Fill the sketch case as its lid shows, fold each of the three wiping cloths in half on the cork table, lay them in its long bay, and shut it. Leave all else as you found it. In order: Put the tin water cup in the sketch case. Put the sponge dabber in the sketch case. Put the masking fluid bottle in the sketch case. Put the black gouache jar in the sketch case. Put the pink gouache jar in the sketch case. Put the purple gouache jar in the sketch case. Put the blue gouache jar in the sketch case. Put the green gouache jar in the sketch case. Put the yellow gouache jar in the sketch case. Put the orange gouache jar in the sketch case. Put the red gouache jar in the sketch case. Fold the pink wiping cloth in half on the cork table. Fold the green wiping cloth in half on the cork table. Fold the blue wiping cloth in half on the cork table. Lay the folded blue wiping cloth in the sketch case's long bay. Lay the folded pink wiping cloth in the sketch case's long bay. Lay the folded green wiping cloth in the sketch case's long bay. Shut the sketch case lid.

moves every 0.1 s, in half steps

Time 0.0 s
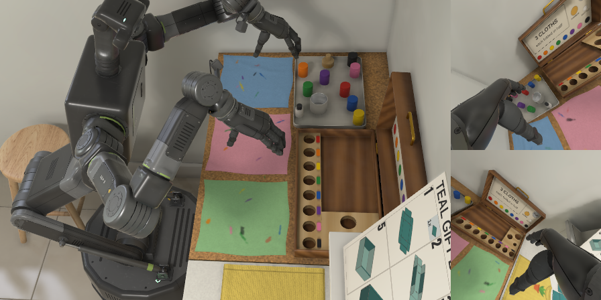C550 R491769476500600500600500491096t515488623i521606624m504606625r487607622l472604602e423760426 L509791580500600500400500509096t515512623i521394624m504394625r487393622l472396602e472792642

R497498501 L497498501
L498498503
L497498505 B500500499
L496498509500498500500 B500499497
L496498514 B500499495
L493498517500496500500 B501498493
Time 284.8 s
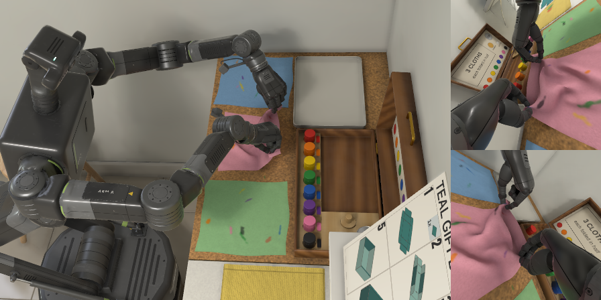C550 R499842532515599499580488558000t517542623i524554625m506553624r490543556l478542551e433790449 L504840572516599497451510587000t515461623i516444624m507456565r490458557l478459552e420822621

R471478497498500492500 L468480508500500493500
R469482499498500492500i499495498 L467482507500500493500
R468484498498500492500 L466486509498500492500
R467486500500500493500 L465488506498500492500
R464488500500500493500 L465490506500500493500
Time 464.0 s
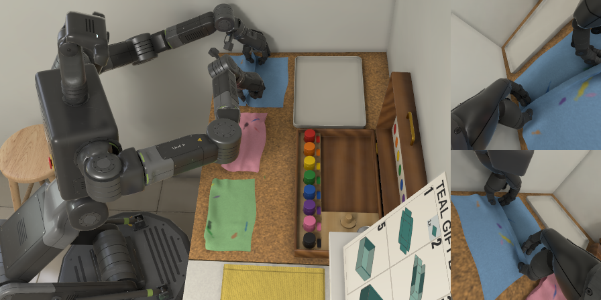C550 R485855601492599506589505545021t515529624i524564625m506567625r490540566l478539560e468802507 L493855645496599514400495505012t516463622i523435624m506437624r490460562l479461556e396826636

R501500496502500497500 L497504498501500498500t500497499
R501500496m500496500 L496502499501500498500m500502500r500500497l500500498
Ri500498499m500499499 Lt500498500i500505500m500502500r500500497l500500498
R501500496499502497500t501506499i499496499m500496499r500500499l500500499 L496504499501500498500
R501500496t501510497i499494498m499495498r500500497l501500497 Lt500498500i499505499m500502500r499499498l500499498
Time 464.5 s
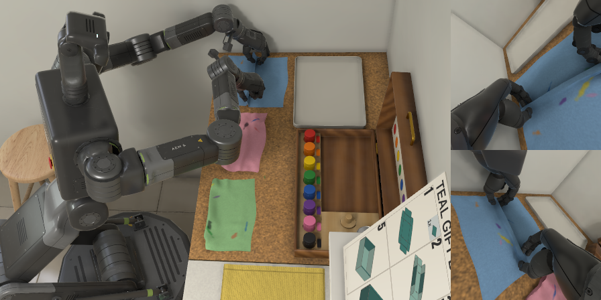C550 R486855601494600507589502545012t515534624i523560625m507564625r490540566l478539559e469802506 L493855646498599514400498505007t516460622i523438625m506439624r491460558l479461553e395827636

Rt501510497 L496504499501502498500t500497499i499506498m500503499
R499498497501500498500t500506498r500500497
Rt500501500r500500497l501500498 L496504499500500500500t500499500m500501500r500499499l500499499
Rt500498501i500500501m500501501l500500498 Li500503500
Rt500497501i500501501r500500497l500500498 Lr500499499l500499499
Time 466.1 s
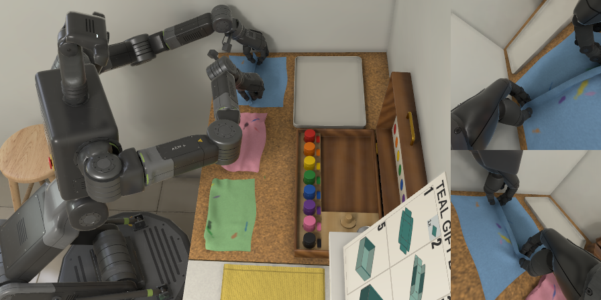C550 R486856601495600507589501545002t516541623i523555624m506559624r490541563l479540556e469802506 L493855646500599514400499505001t516458623i523442625m506443624r490459561l479460556e394827636

Rm500496498 Lt501493498i499506498
Ri499496499r500500497l500500498 Lt500495498i499506498m500503499r500500497l500499498
Rt500506498l500500498 Ll500500498
Ri499495499r500500497 Lr500499498l500500498
Rr500501497l500501498 Lr499499498l500499498
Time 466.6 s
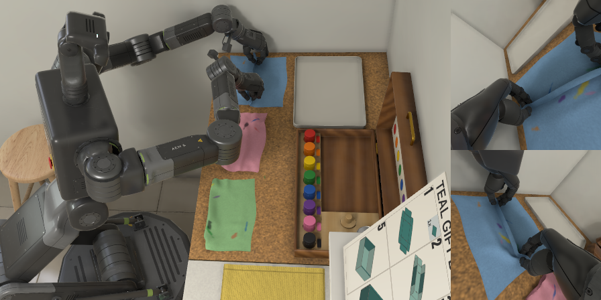C550 R486856601495600507589501545000t516541623i523555625m506557624r490541559l479540553e469802506 L493855646500599514400499505000t516458622i523443625m507444624r490459558l479459552e394827636

Rm500497500l500501498
Rt501507498i499495498 Lr499499499
Rr499501499l500501499 Lr500499499
Ri499495498m500497499
Rt500508497r499501499
Ri499494498r500501499
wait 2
Ri499495498
Rt500501499i500501499m500502499r500499502l500500501 Lt500501500i500502499m499499500r500501502l500500501
R498498499501500498500t499489501i500510500m500509500r500498506l501498505 L497504498500502500500t499510501i500495500m500492501r500502506l501501503
Rt499482501i500515500m500514501r500499506 Lt499515502i500490500m500489501r500503507l501502505
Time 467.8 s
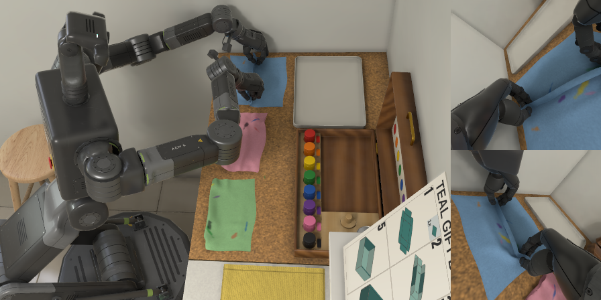C550 R486856601495600507589501545004t516540623i524557625m506559624r490542558l478541553e469802506 L493855646500599514400499506002t516459623i523442625m506442624r490459558l478458552e394827636

Rt499482502i500514501r500499504l501498506 L497504498501500498500t499514502i500490500m500490501r500501507l501502507
R500498500501500498500m500507501r500500502l500499504 L498502499501500498500i501489501
R502498501502500497500t500496500m500504500r500500502l500499503 L501502498499500497500i501489502r500500502l500501503
Rm500503501r500500502 Lt500503500i501490502r500500502
Rr500500502 L501502498499500497500t500503500i501491502r500500501
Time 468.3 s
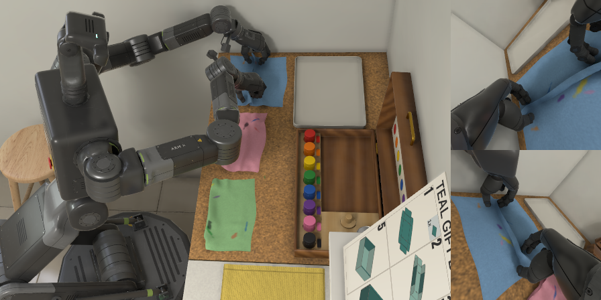C550 R486855601497600508589499545034t514522624i524571626m506572625r490541564l478539559e469802506 L493855646501599514400500506024t515472624i523435624m506433625r490460565l479461559e394828636

R498498499501500498500t501500500m501500500r500500502 Li501491502
R500500500 Lt501502500i501491502
R500500500502500497500r500499501 L499502497501500498500
R500500500m499500500 L502502497i501491502
Rm499500500 L502502497499500497500t500499500
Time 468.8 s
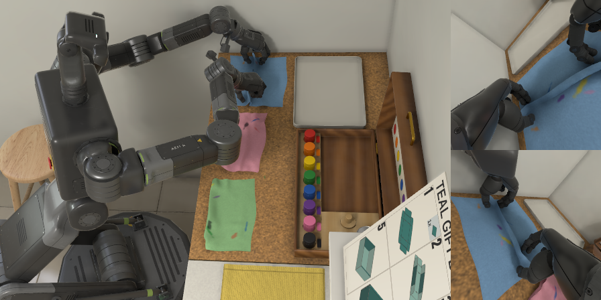C550 R486855602499600509589497545035t514522624i524571626m507572625r490540566l479539559e469802506 L493855646503599514400502506027t515475624i523433625m506432625r490460566l479461559e393828636

R500502500501500498500 L502502497499500497500t500496500i500498501m500501500
R499502502502500497500 Lt500492498i500503499m500503499r500500498l500499498
R499500502 L502502497501502498500t500490498i500504499m500504499r500500497l501500497
Rt502502500 L502502497499502497500t501492498
R500502500502500497500 Lt500499500i500502500m500501500r500500497l501500498
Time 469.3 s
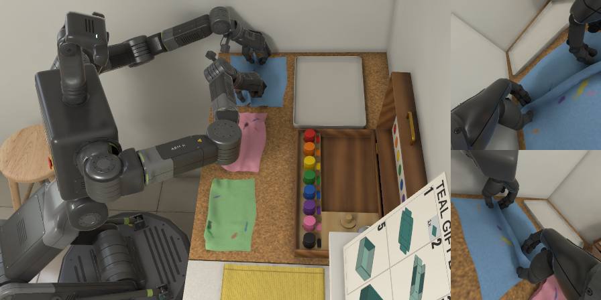C550 R487855602500600510589496545036t514520624i524571626m506572625r490540566l479539559e469802506 L494856645505599514400504507016t515466622i523435625m506436624r490460563l479461557e393829636

R499500502t503504500 L498500496499500497500t500502501r500500497l500500498
Lt500503501l500499498
R499500502504500498500t503505500 L499500497501500498500t500503501r500499499l500499499
Rt504505500 L499500497501500498500l500500501
R500500500502500497500 L499500497499500497500t500503501r500499502
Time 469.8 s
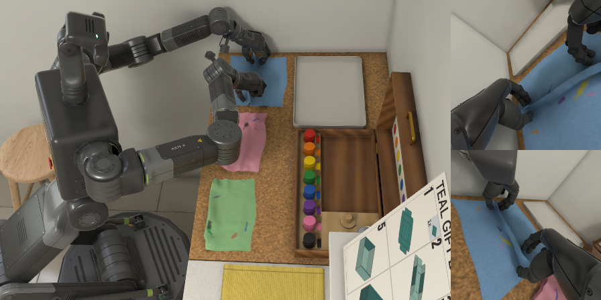C550 R487855602502599511589493545035t514522625i524571626m506572625r490540566l479539559e469802506 L494855645507599514400506507017t515468623i523436625m506436624r490459561l479460555e392829636

L498500499499500497500i501499501m500499501l500501502
R500500500502502497500 L498502499499500497500r500500502
Rt502503499 Lr500500502l500500502
Lm500501500
R498502499 L500502500i500501500
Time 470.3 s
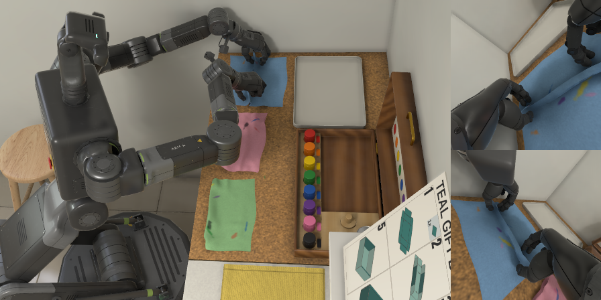C550 R487855603503599512589492544032t516524624i524571626m506572625r490540566l479539559e469803506 L494855645508599513401508507018t515468623i524435626m506435625r490459564l478461558e391830636

Rt500501500
Rt500501500
Rt500499500 L498502499
Lr500501501
Rt500498500
hold
Rt499498501
hold
R501502498499500502500t499497501
R501502498498498503500 L498504499501500503500
